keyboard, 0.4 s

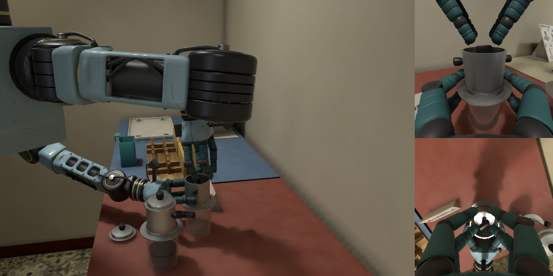R -8 326 730, 17 99 -4, -25 0 -97, 20, tips 18 -18 132, 19 18 131, -19 18 131, -19 -18 131. L -30 408 735, 96 4 -28, -28 0 -96, 55, tips 19 36 131, 19 -36 131, -19 -39 131, -19 41 131. Base. Camera 498, 0 32 95, 100 0 0

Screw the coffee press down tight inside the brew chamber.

R> a6 f1 w14 q51 x1 middle 0 -1 1 L> x15
